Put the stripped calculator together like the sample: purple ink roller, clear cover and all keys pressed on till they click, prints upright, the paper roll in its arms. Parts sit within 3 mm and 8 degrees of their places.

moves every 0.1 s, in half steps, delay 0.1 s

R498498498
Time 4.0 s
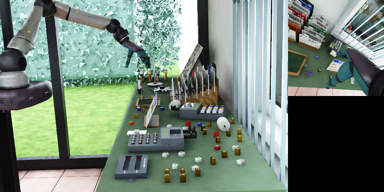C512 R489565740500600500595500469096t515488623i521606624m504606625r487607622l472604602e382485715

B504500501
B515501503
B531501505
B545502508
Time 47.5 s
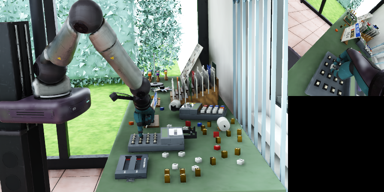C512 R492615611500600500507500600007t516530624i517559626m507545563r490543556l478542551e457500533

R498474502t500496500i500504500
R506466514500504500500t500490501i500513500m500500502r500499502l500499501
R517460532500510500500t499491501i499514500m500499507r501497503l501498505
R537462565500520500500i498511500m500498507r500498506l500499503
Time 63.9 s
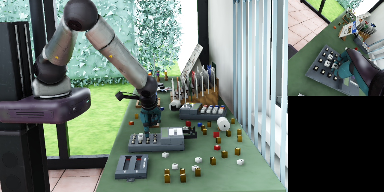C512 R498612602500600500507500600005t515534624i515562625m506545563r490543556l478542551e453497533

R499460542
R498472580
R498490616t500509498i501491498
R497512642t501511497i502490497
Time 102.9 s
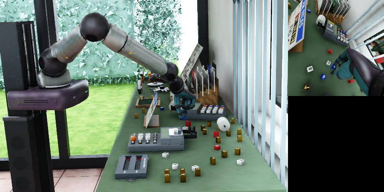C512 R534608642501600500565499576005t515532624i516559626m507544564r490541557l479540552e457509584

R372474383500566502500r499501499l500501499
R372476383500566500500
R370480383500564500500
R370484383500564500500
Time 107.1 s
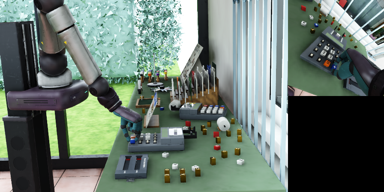C512 R484615595500600500600500493005t515531624i516559626m507545563r490543556l478542551e421483583

R500472500500502500500t500497500i500502500
R510462490500506500500t500494500i499505500
R525456474500514500500t500488500i499515500m500501503r500498503l500499504
R551458445500528500500t500491500m500499504r500499503l500499503
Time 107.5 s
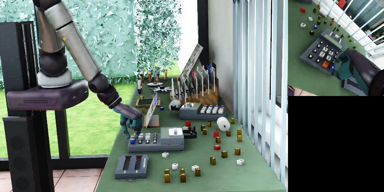C512 R485610595500600500600500492012t515527624i516563626m507545563r490543556l478542551e418479587

R578466418500542500500m499499508r500498506l501498506
R596480396500554500500m499499508l500500503
R606490388500558500500l500500503
R608500384500560500500r500500502l500500502
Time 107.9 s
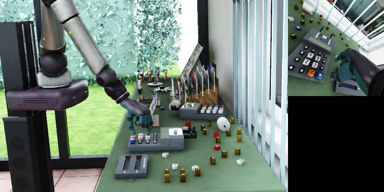C512 R496606582500600501596501470024t515520624i515575626m506544572r490541562l478540556e429477594

R610504384498560500500m500500502r500500502
R610508382498562500500r500500502
R610510382496560500500r500500502l501500501
R608514384496560498500
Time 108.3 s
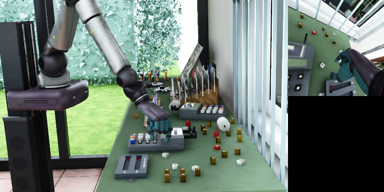C512 R511607567499600502583501445025t515519624i515575626m506543574r490541564l478540558e445480601

R608520386496558498500l501500501
R600526396496554498500
R588534412496546500500l500499501
R563536439496534500500
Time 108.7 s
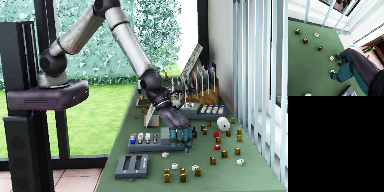C512 R529611547500600501559501420025t515519624i515575626m506543574r490541566l479540559e474499617

R537536465
R516526482498510500500
hold
hold
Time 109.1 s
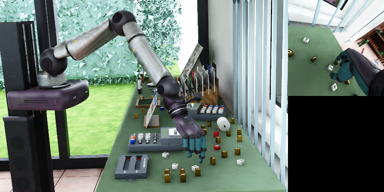C512 R536615541500600500550500413025t515519624i515575626m506543574r490541566l478539560e480509621

R498502500
hold
hold
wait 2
R496498498
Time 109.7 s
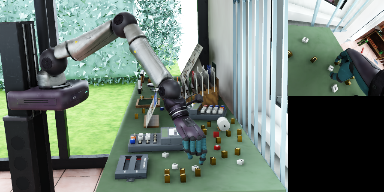C512 R536616541500600500549500413025t515519624i515575626m506543574r490541566l478539560e481510621

hold
hold
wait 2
R498514500t500505500i500494500
R498528500
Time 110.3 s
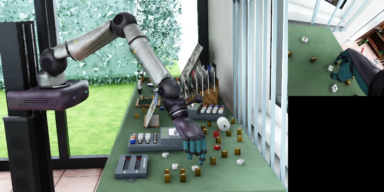C512 R536616540500600500549500413024t515519624i515575626m506543574r490541566l478539560e481510621

R498536502t500505500i500494500
R498534502t500504500i500494500
R500522500t500504500i500494500
Rt500504500i500493500
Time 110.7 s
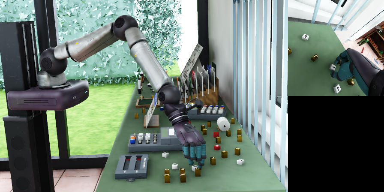C512 R536621540500600500549500413015t515525624i515567626m506543574r490541566l478539560e482513620

Rt500504500i500493500
R498500500t500504500i501493500
Rt500504500i501493500
Rt500501500i500496499
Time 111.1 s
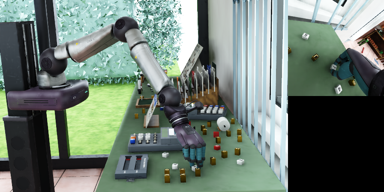C512 R536623540500600500549500413007t515529625i516560626m506544574r490541566l478539560e482514619

Rt501506498i501493497m500500499r500500499l501500499
Rt501511497i502490496m500500497r500500497l501500497
Rt501513496i502489496
Rt501513496i502488496m500500497r500500497l501500497
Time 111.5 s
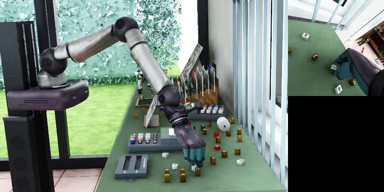C512 R536623540500600500549500413006t515530624i516558626m506544572r490541563l479539557e482514619

R498496502500498500500m500500497r500500497l501501497
R496484506500494500500t501512497m500500497
R492470514500486500500m500500497r500500497l500500498
R483460534500468500500m500500497l500500498
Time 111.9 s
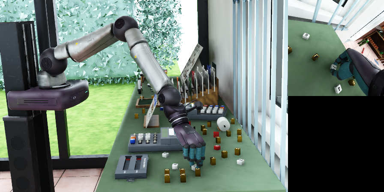C512 R536622541500600500551500414006t515530624i516558626m506544569r490541561l479540555e482513619

R475456558502448500500m500500497r500501497l500500498
R468456575500430500500
R468456587500418498500t502512497m500500497r500501498l500501498
R468456591500412498500
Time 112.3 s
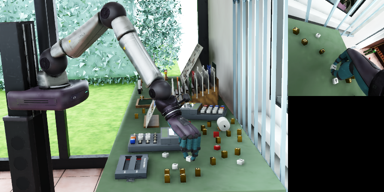C512 R532616549499600500571501430006t515530624i516558626m506544566r490541558l479540552e471500610

R470456593500410498500
R468458593500410498500i501488496m500501498r499501499l500501499
R468462593500410498500
R466464593502410498500
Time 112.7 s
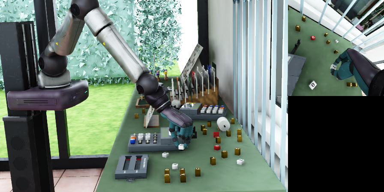C512 R526610565499600500597501475006t516530624i516558626m506545563r490542556l478541551e444491587

R464466593502410498500
R464468593502410498500
R462472593502410498500
R462474593502410500500e447534457
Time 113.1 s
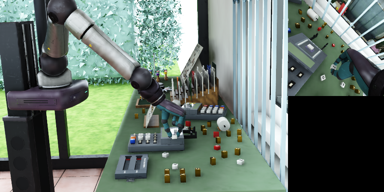C512 R522605577500600499599500517006t516530624i516558626m506545563r490542556l478541551e432493579

R462476593502410500500e465532467
R462478595502412500500
R462482595502412500500
R460484595502412500500
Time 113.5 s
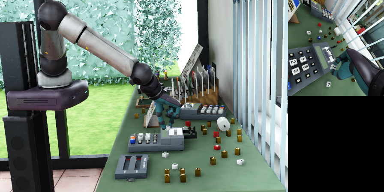C512 R516602592500600499580500560006t516530624i516558626m506545563r490542556l478541551e425498573

R462488593502412502500
R462494593502412502500
R462504593502412502500
R464520587502418500500
